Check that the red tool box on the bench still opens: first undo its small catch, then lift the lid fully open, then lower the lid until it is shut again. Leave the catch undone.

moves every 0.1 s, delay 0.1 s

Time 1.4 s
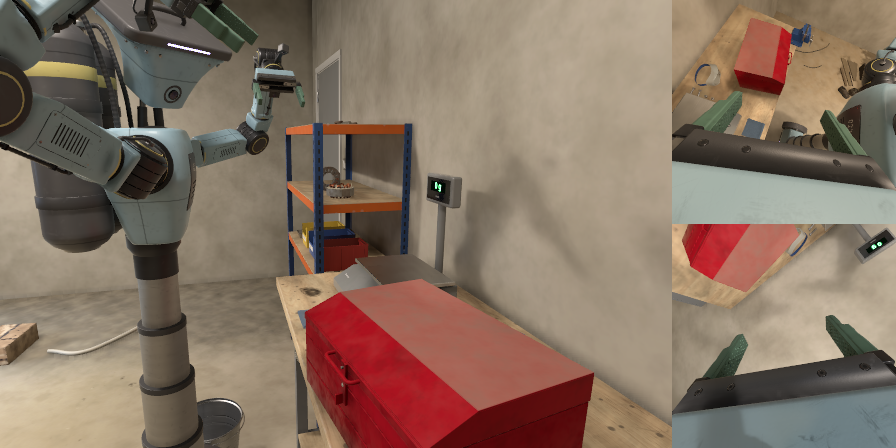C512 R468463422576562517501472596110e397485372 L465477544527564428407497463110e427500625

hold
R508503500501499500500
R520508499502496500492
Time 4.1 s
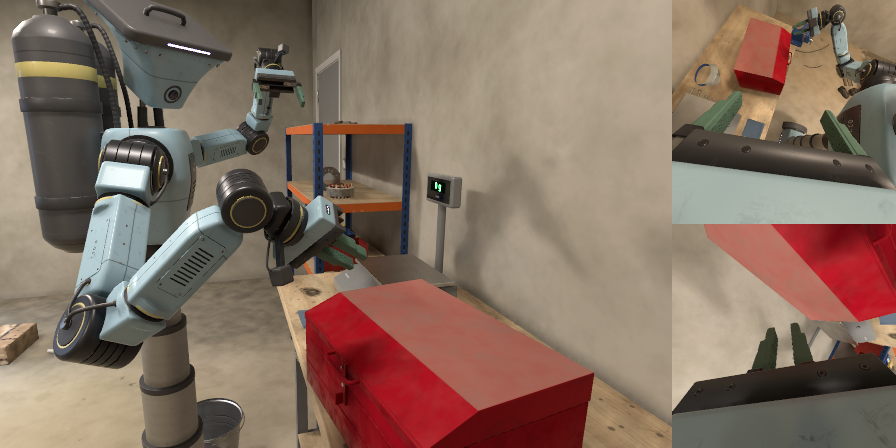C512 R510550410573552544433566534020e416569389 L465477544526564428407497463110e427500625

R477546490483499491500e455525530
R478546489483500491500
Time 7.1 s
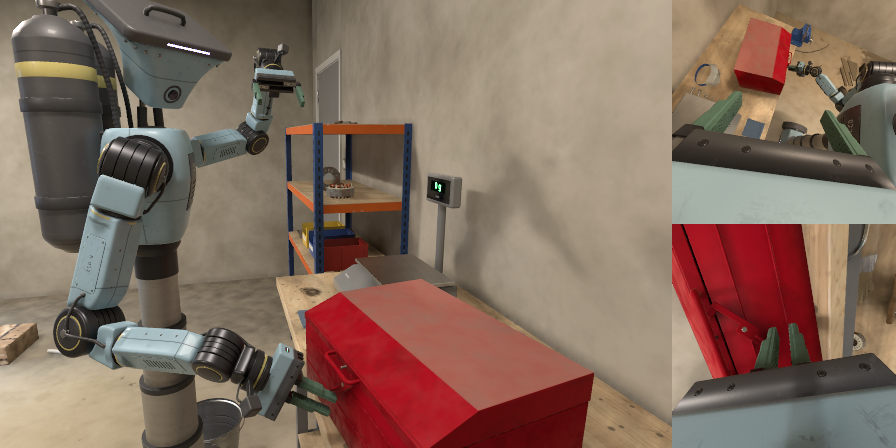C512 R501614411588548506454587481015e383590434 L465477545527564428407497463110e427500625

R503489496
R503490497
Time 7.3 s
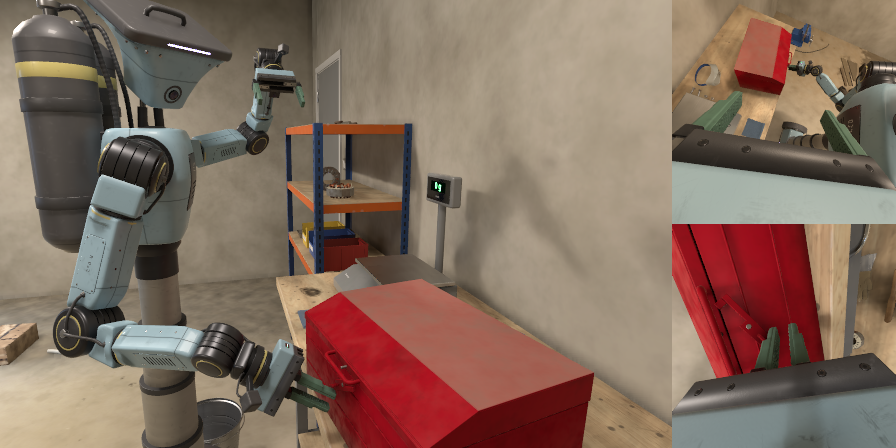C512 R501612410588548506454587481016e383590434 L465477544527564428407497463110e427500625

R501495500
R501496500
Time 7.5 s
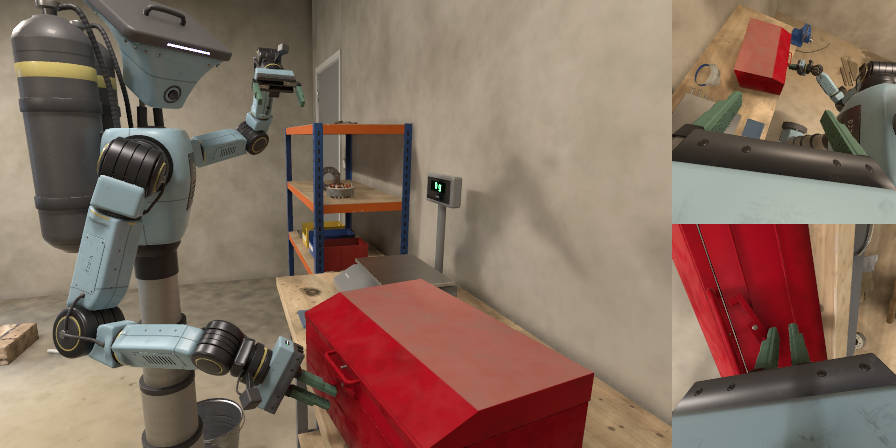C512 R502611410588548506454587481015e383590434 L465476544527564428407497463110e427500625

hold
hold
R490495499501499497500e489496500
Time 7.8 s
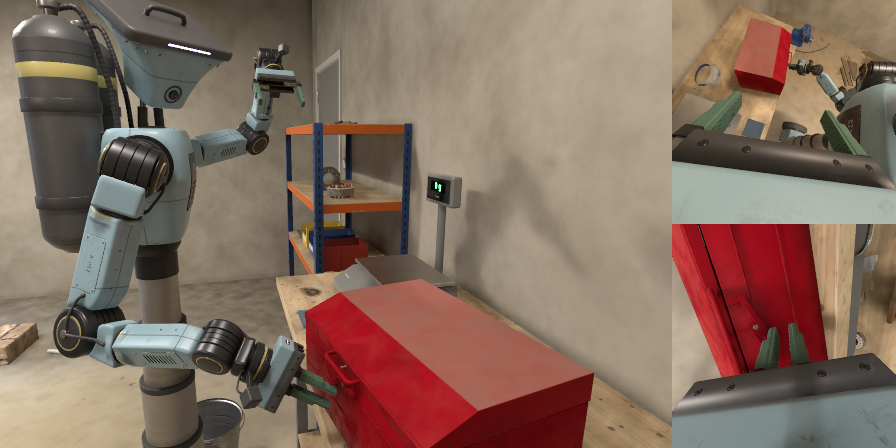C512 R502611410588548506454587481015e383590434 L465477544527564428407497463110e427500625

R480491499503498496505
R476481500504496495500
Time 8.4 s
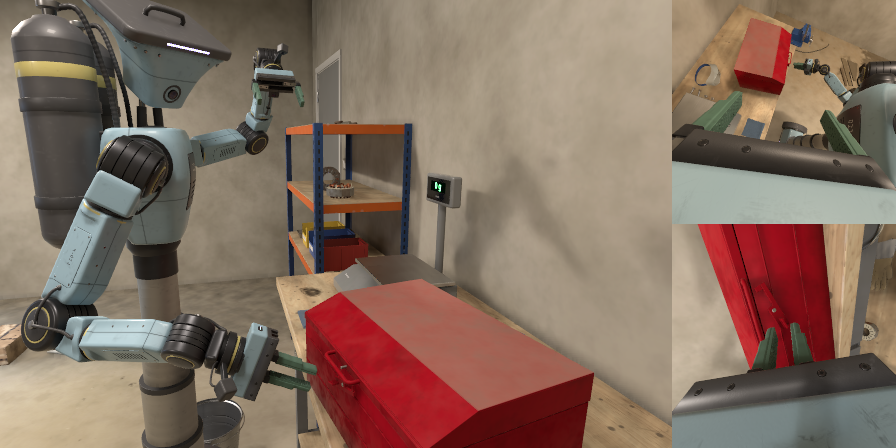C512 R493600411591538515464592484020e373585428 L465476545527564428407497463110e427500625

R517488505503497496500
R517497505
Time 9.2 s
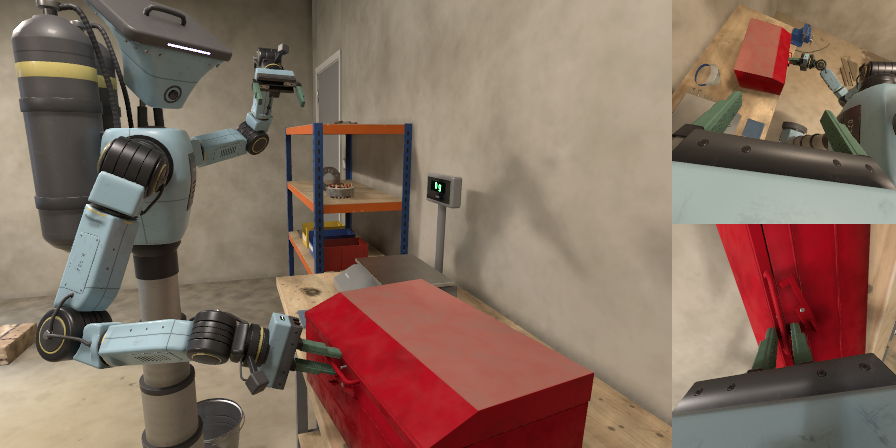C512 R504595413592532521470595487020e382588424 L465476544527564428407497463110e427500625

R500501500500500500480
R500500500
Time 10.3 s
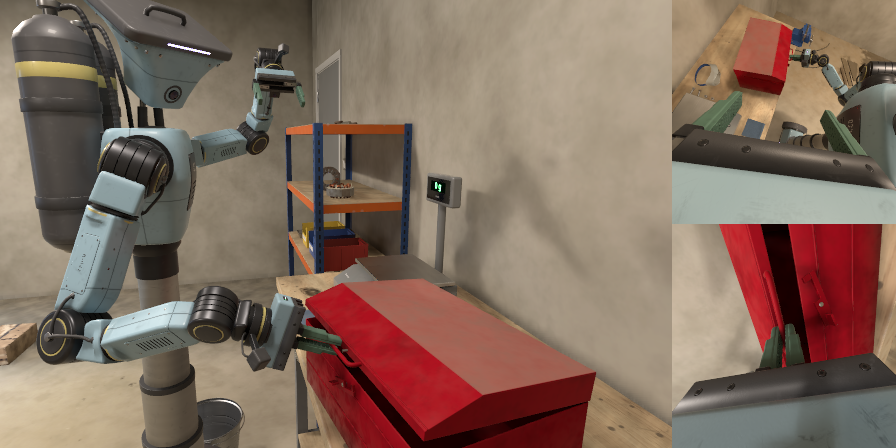C512 R504585414591537521465593485007e384588422 L465477544527564428407497463110e427500625

R516446506498500504500e543498477
R520446508498499504500e552494473
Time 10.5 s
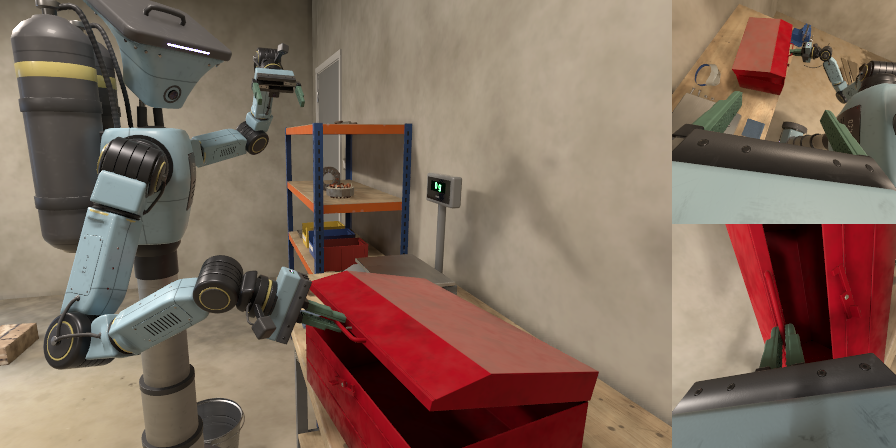C512 R507574414589541520462591484007e390588418 L465476544527564428407497463110e427500625

R524448510498499505500
R528451512498500505500
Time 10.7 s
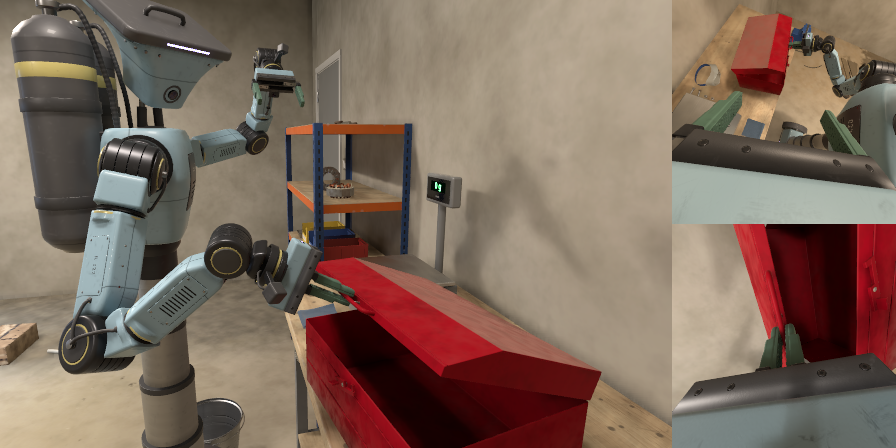C512 R510563416587545520458589482007e401586412 L465476544527564428407497463110e427500625

R531453513498500505500
R534456515498500505500e565467478
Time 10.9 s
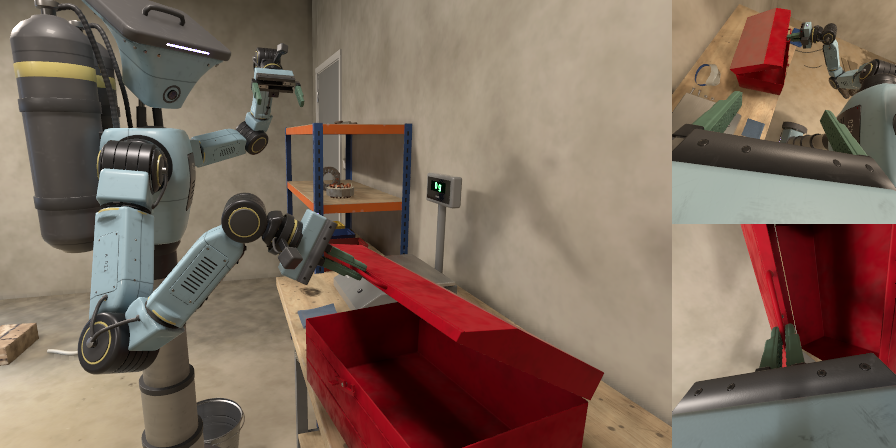C512 R516553418585549519455587481007e414582405 L465476544527564428407497463110e427500625

R537459516498499505500e563463484
R539463517498499505500e560459490
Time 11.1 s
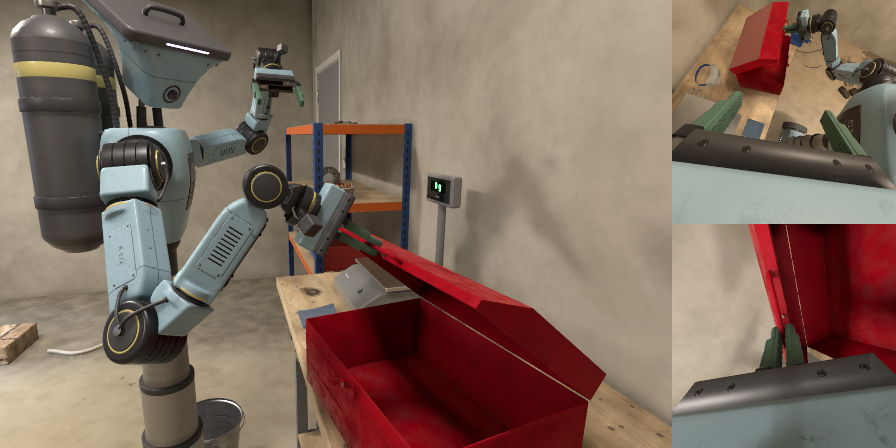C512 R522543421583552518451585480007e428575399 L465476544527564428407497463110e427500625

R541466518497500505500e556458497
R543469519497500505500e553459506
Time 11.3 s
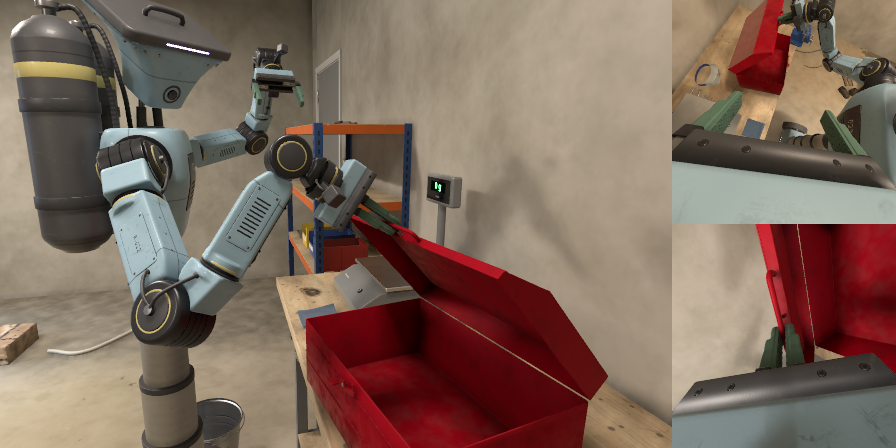C512 R530535424581556517447582478007e441566397 L465476544527564428407497463110e427500625

R545472520497499505500e550461516
R546476521498499505500e546464524
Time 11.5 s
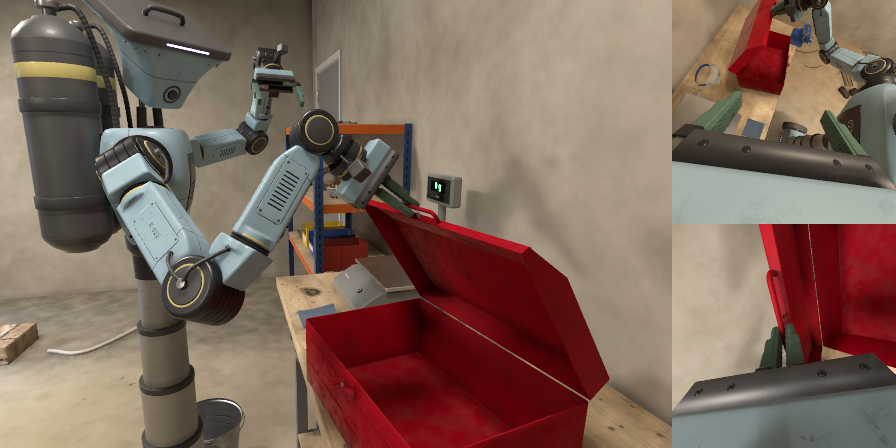C512 R539528428579560515444579477007e453557398 L465476544527564428407497463110e427500625

R547480522498499505500e542466529
R548484522498499505500e538466533
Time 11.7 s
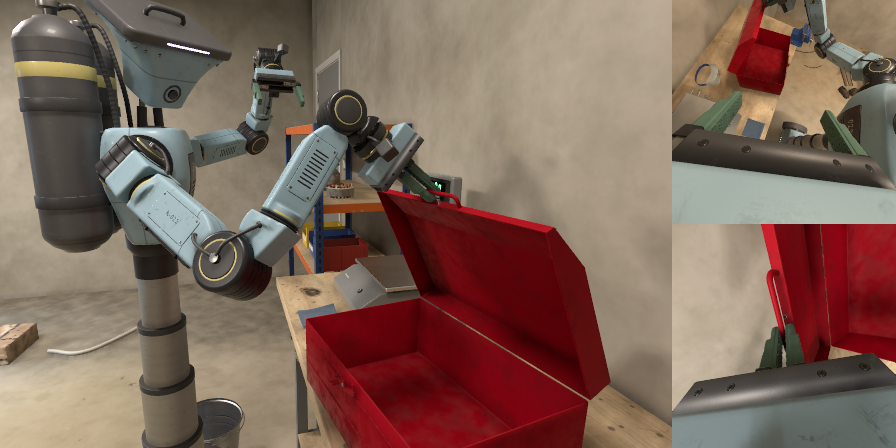C512 R549523432576564514440576475007e463549402 L465476544527564428407497463110e427500625

R549487523497499505500e534466537
R549491523497499505500e529461534
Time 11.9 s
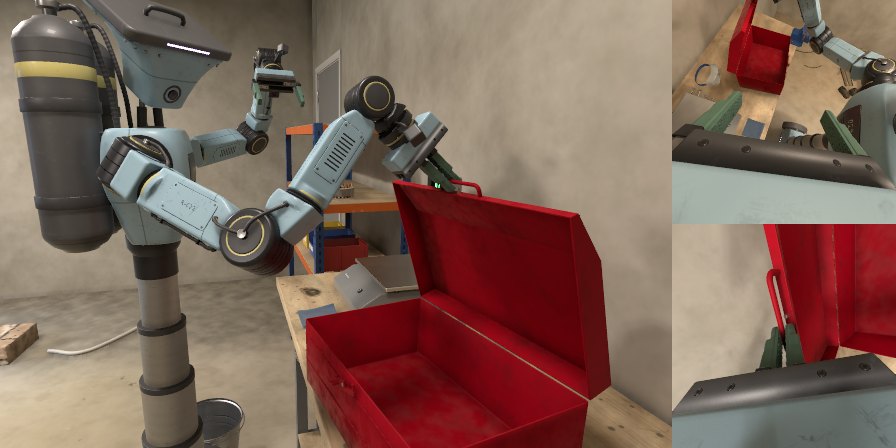C512 R559520436573567513437573474007e472541409 L465476544527564428407497463110e427500625

R547495522498499505500e523459531
R541498519498499504500
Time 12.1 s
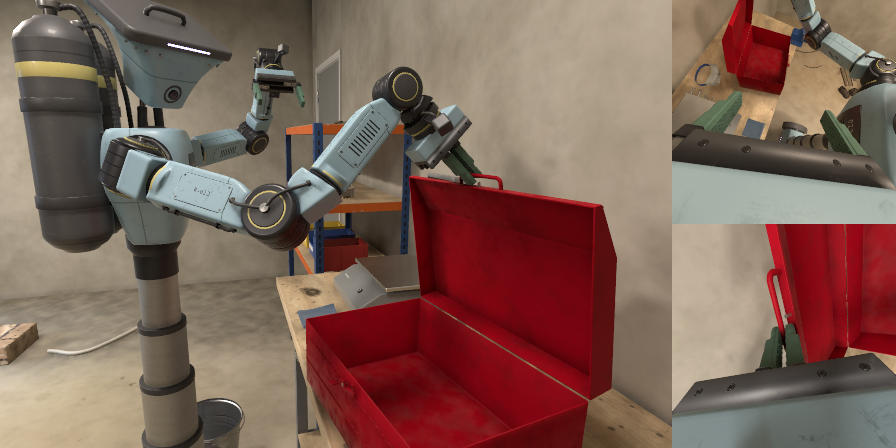C512 R570518441570571511434570473007e478532417 L465477544527564428407497463110e427500625

R533501516498499502500
R525502513499499501500
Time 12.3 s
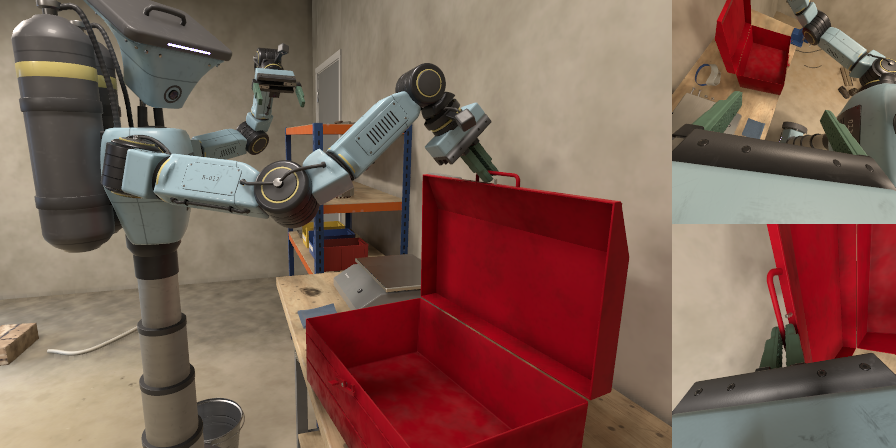C512 R578517444567573510431567472007e482524424 L465477544527564428407497463110e427500625

R518502510499499501500e505478515
R512502507499499501500
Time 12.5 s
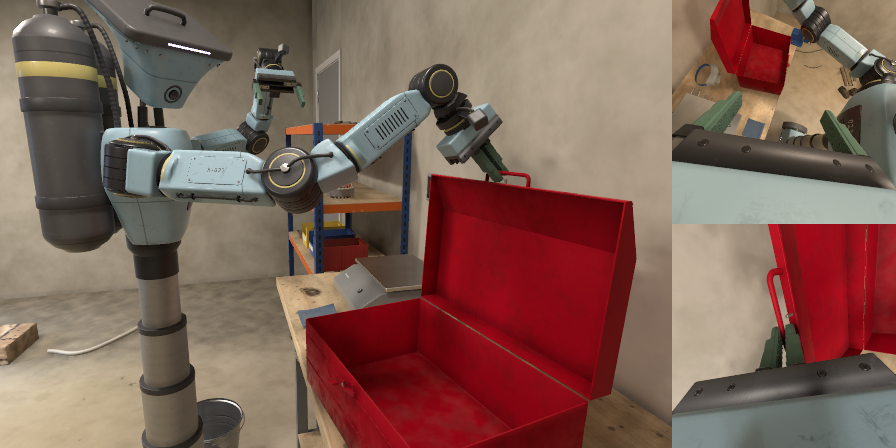C512 R583517446567574510431566472007e484518429 L465477544527564428407497463110e427500625

R508501506
R506501505
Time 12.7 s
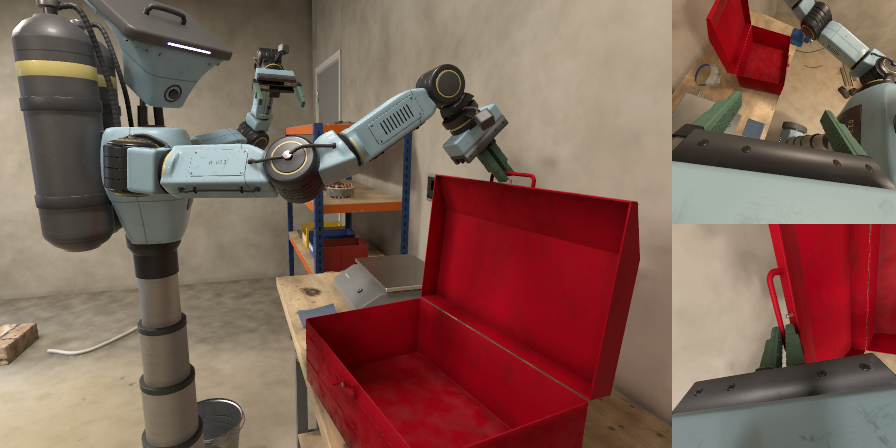C512 R585518447566575509430565471007e485514432 L465477544527564428407497463110e427500625

R508501505500498500500
R508502506
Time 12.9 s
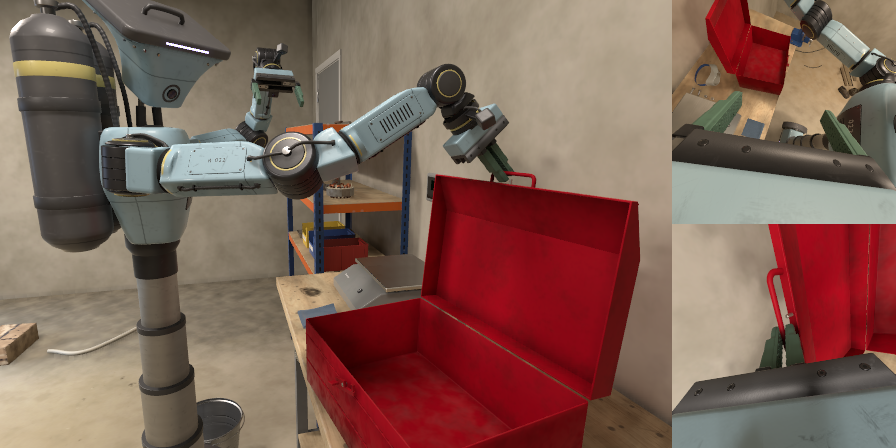C512 R585518447565575509429565471007e485512433 L464476544527564428407497463110e427500625

hold
hold
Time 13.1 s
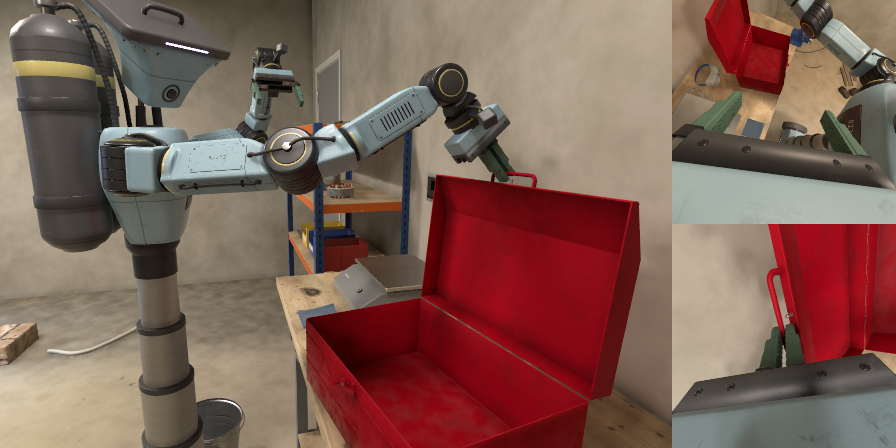C512 R586518447564576509429564471007e485510434 L465476544527564428407497463110e427500625

hold
R497500501501499497500
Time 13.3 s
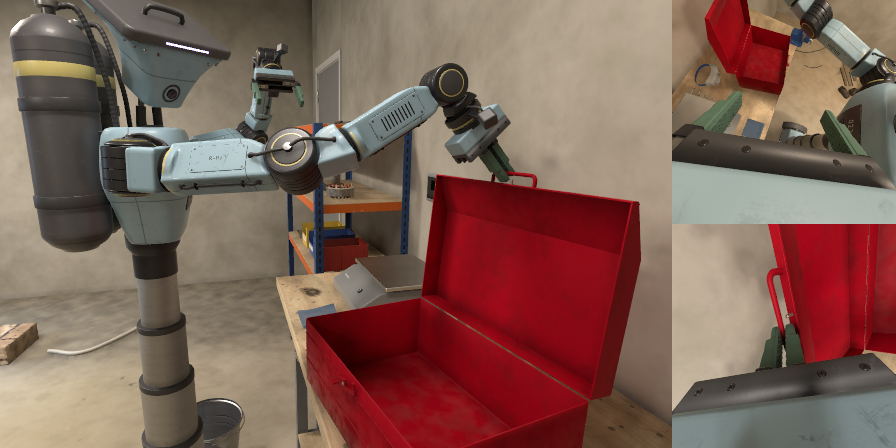C512 R586518447564576509429564471007e485510434 L465476544527564428407497463110e427500625

R487499496501499496500
R474499490502499496500
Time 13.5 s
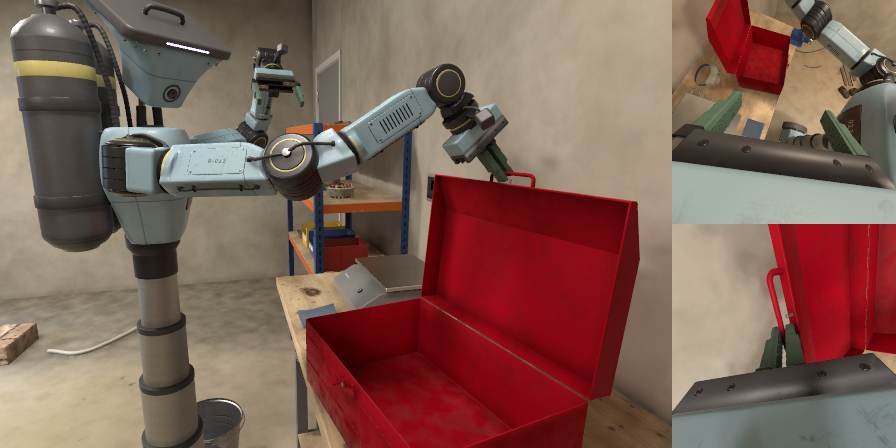C512 R585518447566574510430566472007e485513432 L465477544527564428407497463110e427500625

R459500484502498496500
R451503480502499496500e477540455
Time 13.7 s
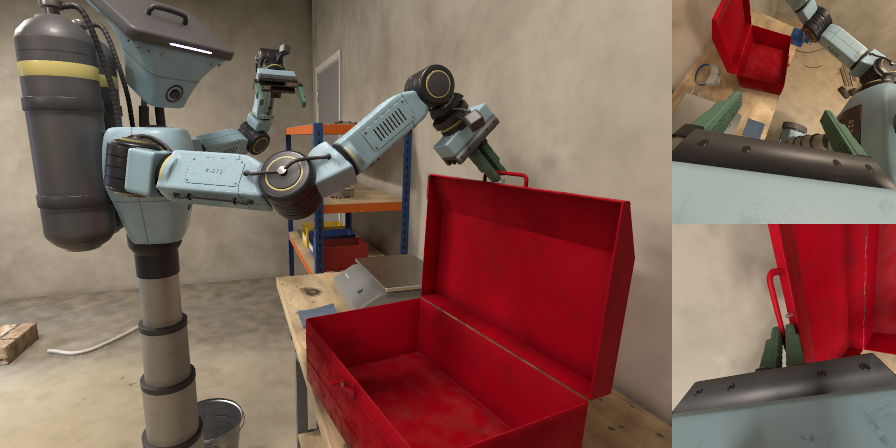C512 R579517444569572511433569473007e483520425 L466477545526564428407497463110e427500625

R451507479502499495500e473537456
R453512480502499495500e468532456
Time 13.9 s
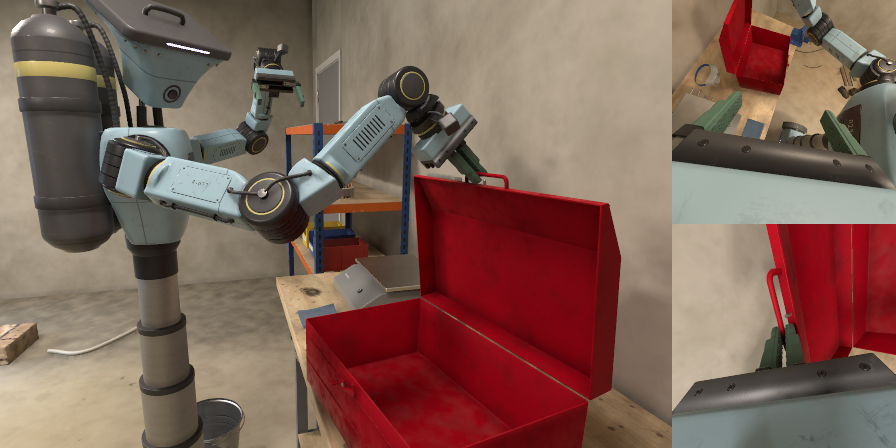C512 R568518440572569513436572474007e478528415 L465476544527564428407497463110e427500625

R453516479501500496500e463526456
R453521479501500496500e457525457
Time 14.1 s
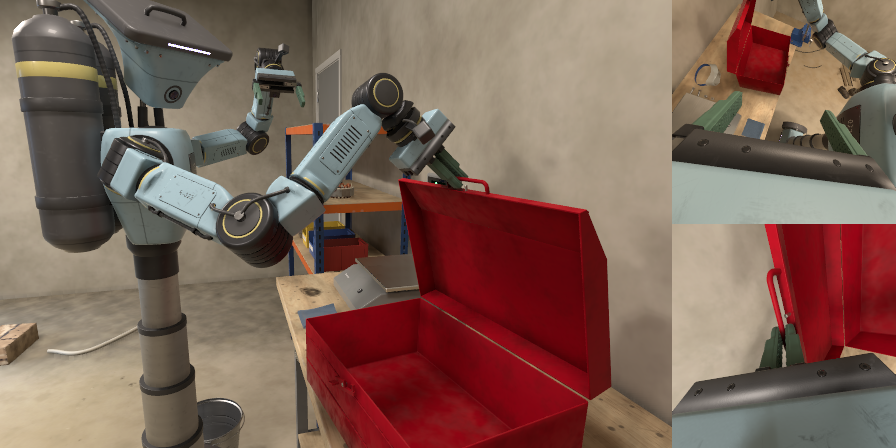C512 R558520436575565514439575475007e471535405 L465477545526564428407497463110e427500625

R455524480502500495500e451522458
R459527482502499495500e449522465
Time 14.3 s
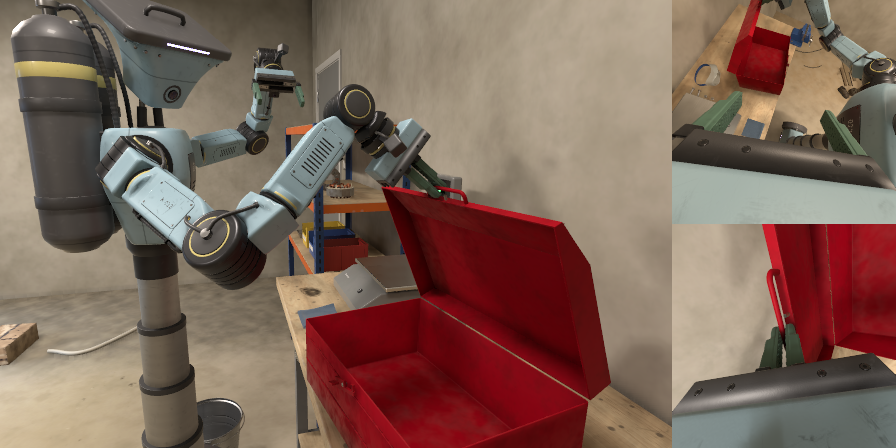C512 R547524431577562515442578476007e462540396 L465476544526564428407497463110e427500625

R462528484501499496500e453530480
R464532484501500496500e454539493
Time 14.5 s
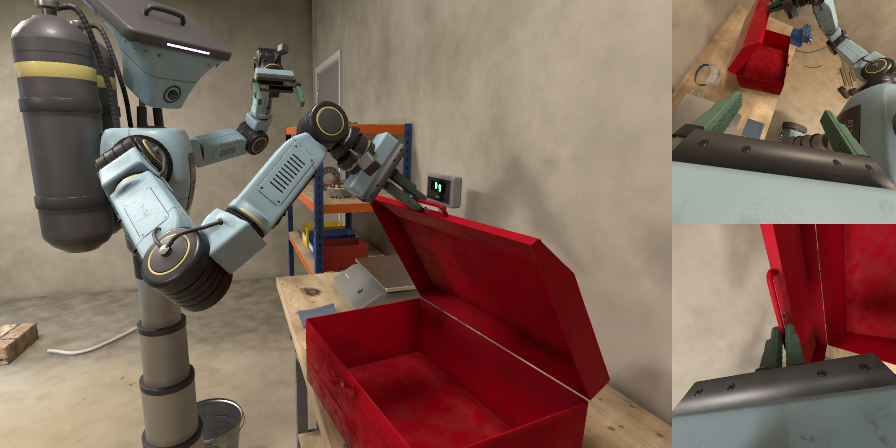C512 R538529428580558516446581477007e451545388 L465476544526564428407497463110e427500625

R466534485502500496500e451543500
R467538485502500496500e445541503
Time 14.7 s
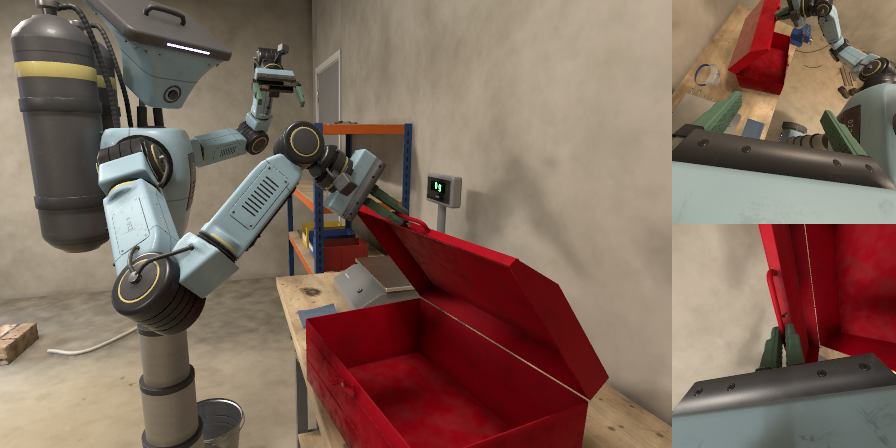C512 R530535424582555517449583478007e441553386 L465476544526564428407497463110e427500625

R468541486502500495500e440538508
R471545487502500495500e438537516
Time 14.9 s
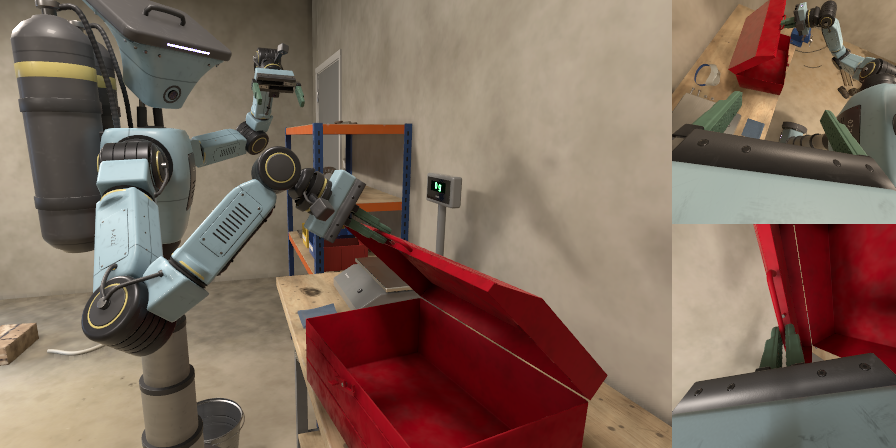C512 R523543421584552518452585479007e429562387 L465476544526564428407497463110e427500625

R474546488502501495500e439534524
R477548489502501495500e440528528
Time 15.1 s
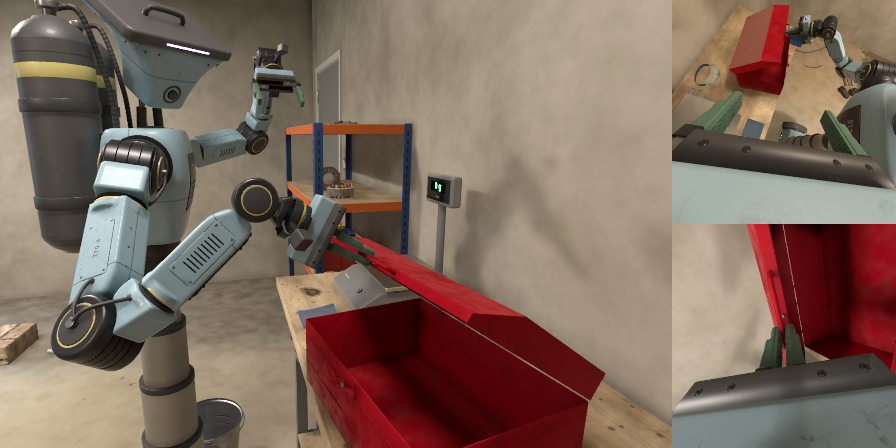C512 R516552419586548519455587481007e416570390 L465476544526564428407497463110e427500625

R479550490502501495500e442521529
R483551492503500495500e449514528
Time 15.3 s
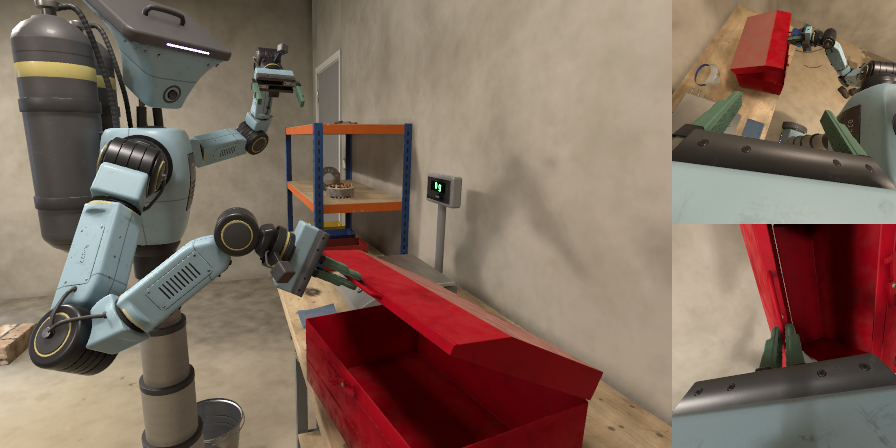C512 R511562416588544520459589482007e403576396 L465476544527564428407497463110e427500625

R486550494503500495500
R490545495502501495500
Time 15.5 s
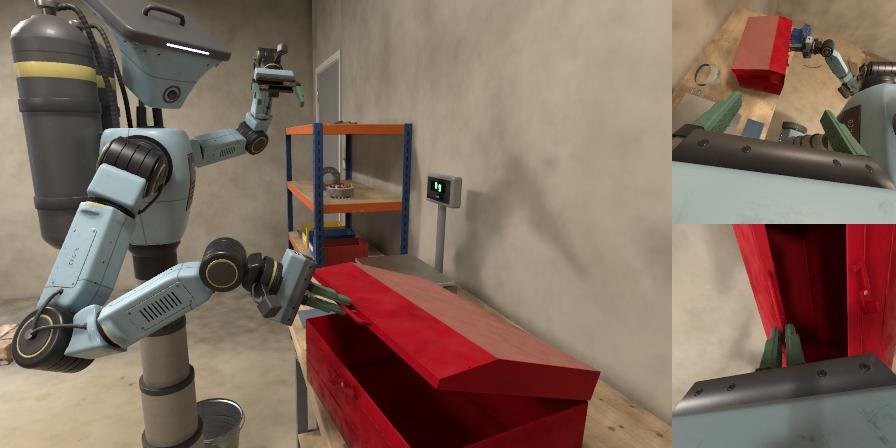C512 R507573415589540521462591484007e391579402 L465476544527564428407497463110e427500625

R494538497502501496500
R496529498502500497500
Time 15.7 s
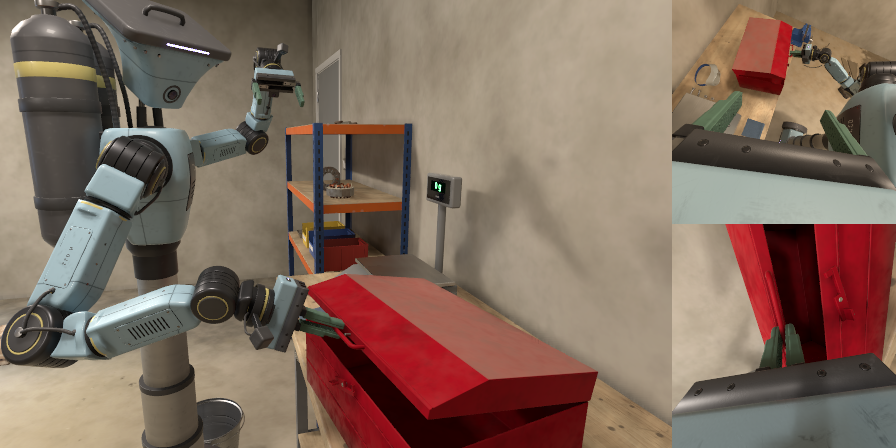C512 R505582414591537521466593485007e384580406 L465476544527564428407497463110e427500625

R498522499501500498500
R499516499501501498500
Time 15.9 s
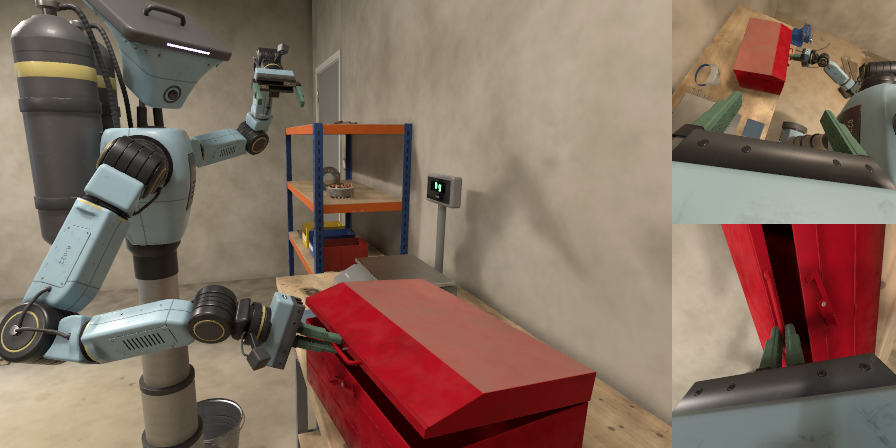C512 R504588413591535522468594486007e380580407 L465476544527564428407497463110e427500625

R499512500
R500508500
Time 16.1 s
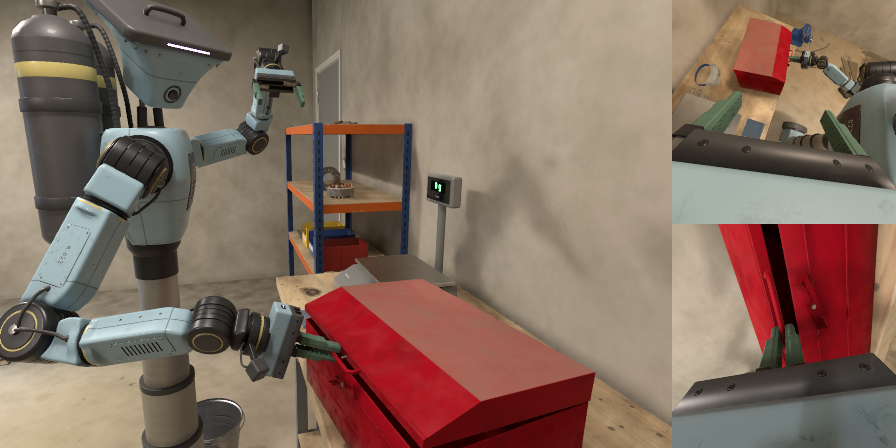C512 R504591413592534521469594486007e379579408 L465476544527564428407497463110e427500625

R500505500501500499500
R500504500
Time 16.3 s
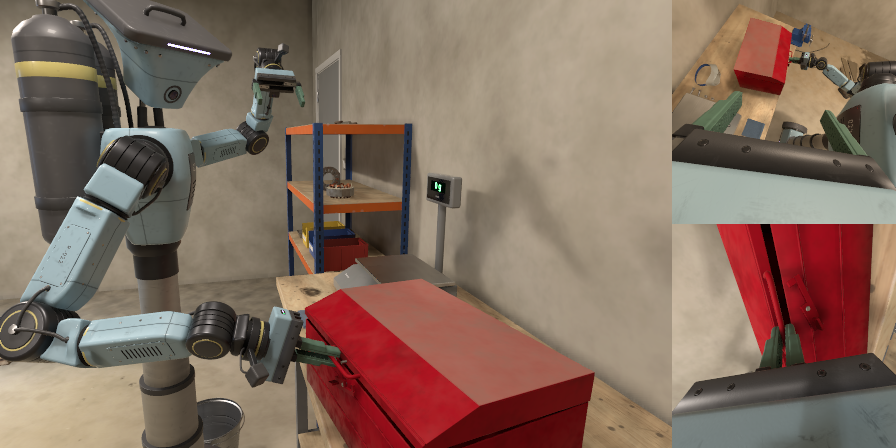C512 R504593413592534521469594486007e378579408 L465476544527564428407497463110e427500625

R500504500
R500504500
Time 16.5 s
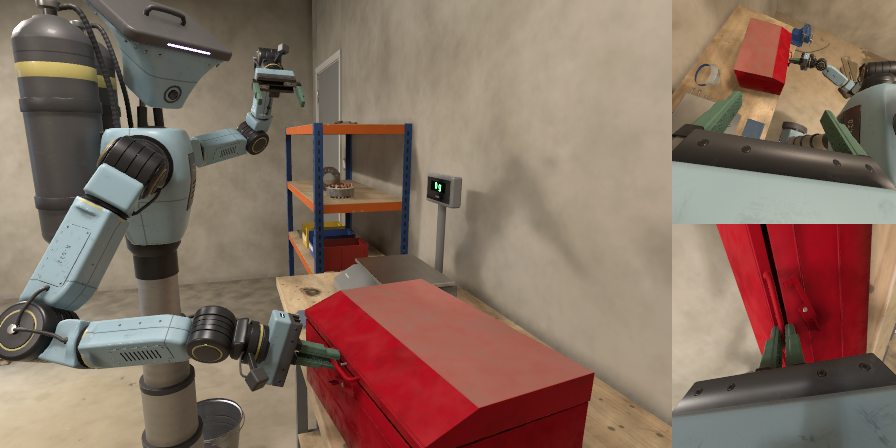C512 R504594413592533521470594487007e378579408 L465476544527564428407497463110e427500625

R500503500
R500502500
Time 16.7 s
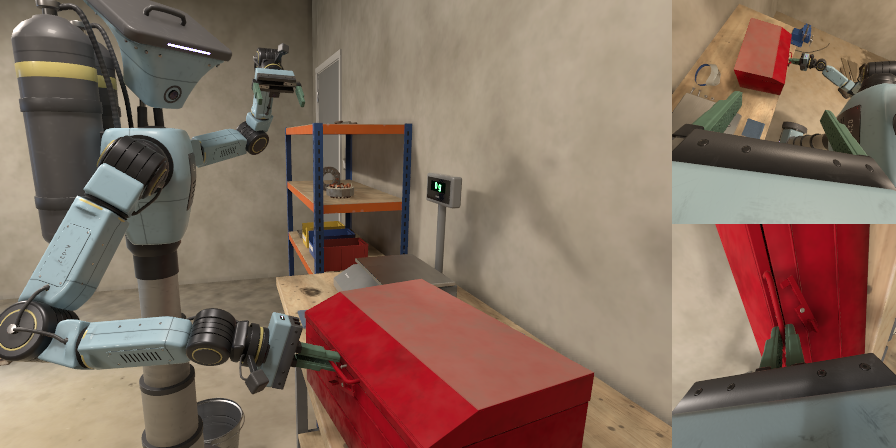C512 R504595413592533521470594487007e378579408 L465477544527564428407497463110e427500625

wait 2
R500501500500500500515
R500500500
R499499500
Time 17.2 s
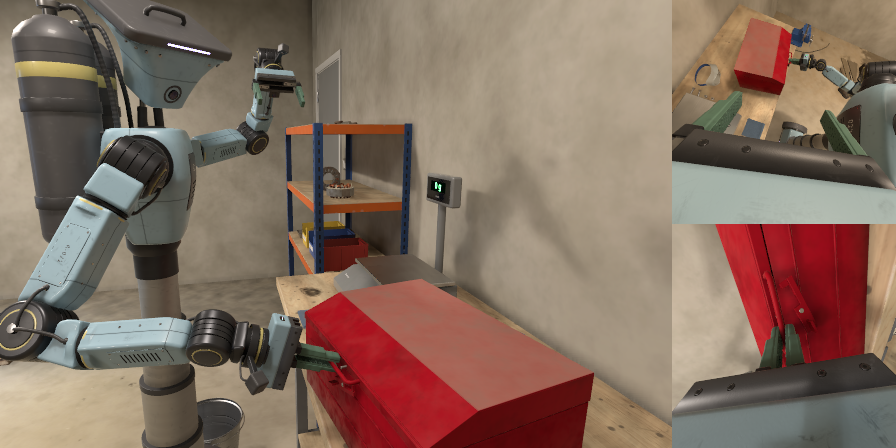C512 R504595413592532521470594487007e378579408 L465477544527564428407497463110e427500625

R497499499
R490496497
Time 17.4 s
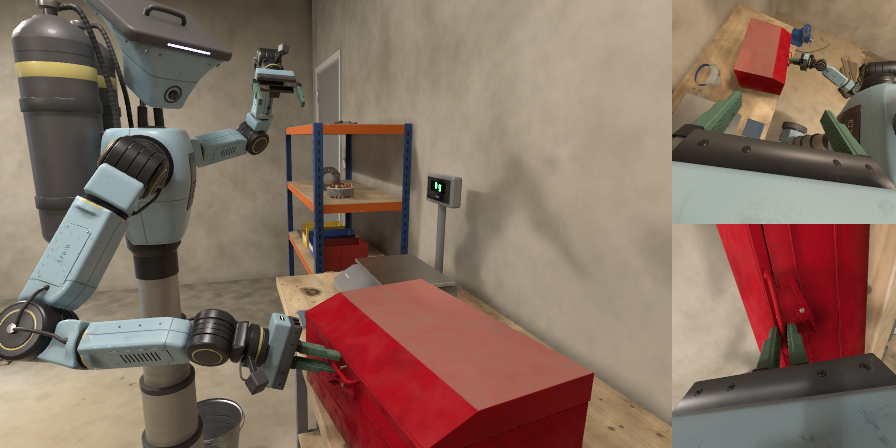C512 R504595413592532521470594487019e378579408 L465477544527564428407497463110e427500625

R482491495501500500517
R474484493
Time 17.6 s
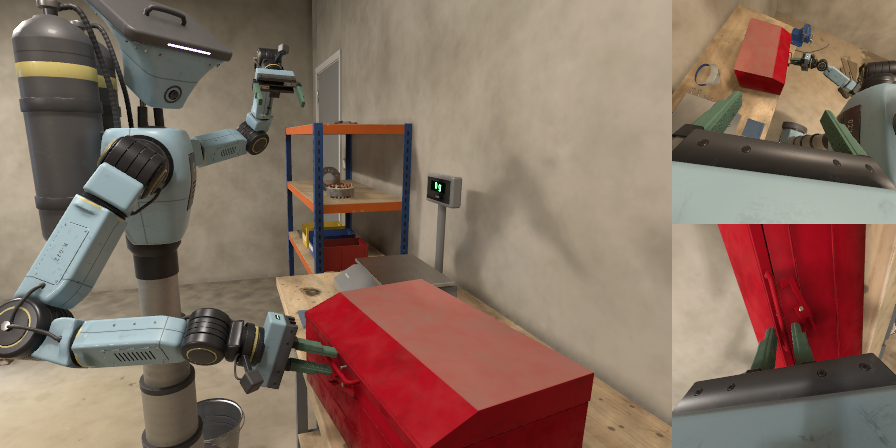C512 R501594413592532521470594487028e376578407 L465477544527564428407497463110e427500625

R469478491
R469475490e469476496
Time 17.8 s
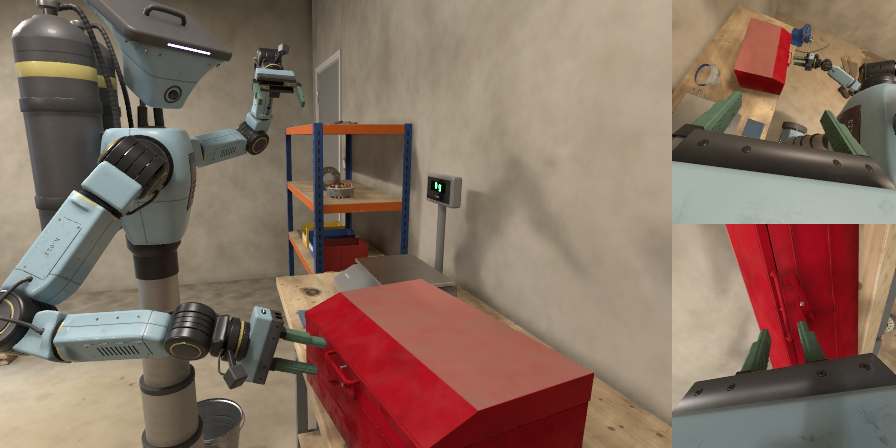C512 R495590411592532522470594488039e371574406 L465477544526564428407497463110e427500625

R472475490e473477498
R480480492e480483499
